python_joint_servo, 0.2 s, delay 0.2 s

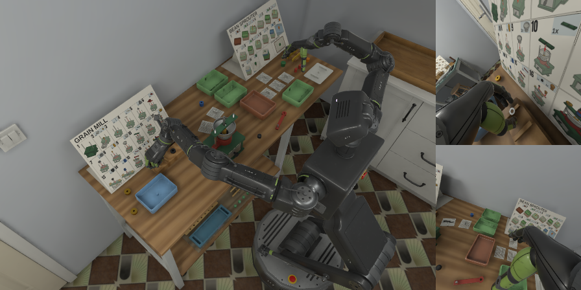R joints 126 73 -86 110 -87 88 -126, 435 -312 316, 4 25 -97, 98 -18 0, 96, tips 15 -12 123, 21 106 124, 4 106 125, -13 107 122, -28 104 102. L joints 96 21 -119 39 78 -82 100, 662 364 51, 0 0 -100, -18 -98 0, 28, tips 15 -25 124, 24 -69 125, 6 -68 125, -10 -40 66, -21 -39 59. Torso joints 337. Base. Camera -87 765 1287, 40 -43 -81, -75 -66 -1
right.servo_j([2.190, 1.275, -1.506, 1.926, -1.515, 1.528, -2.196])
right.gripper.move(0.096)
right.move_thumb(0.015, -0.012, 0.123)
right.move_index(0.021, 0.106, 0.124)
right.move_middle(0.004, 0.106, 0.125)
right.move_ring(-0.013, 0.107, 0.122)
right.move_little(-0.028, 0.104, 0.102)
left.servo_j([1.673, 0.362, -2.083, 0.674, 1.359, -1.435, 1.743])
left.gripper.move(0.028)
left.move_thumb(0.015, -0.025, 0.124)
left.move_index(0.024, -0.069, 0.125)
left.move_middle(0.006, -0.068, 0.125)
left.move_ring(-0.010, -0.040, 0.066)
left.move_little(-0.021, -0.039, 0.059)
torso.move(0.337)
base.move(0.000, 0.000, 0.000)

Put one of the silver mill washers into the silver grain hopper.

left.servo_j([1.658, 0.359, -2.081, 0.666, 1.354, -1.425, 1.747])
left.gripper.move(0.029)
left.move_index(0.023, -0.069, 0.125)
left.move_middle(0.006, -0.069, 0.125)
left.move_little(-0.021, -0.039, 0.058)
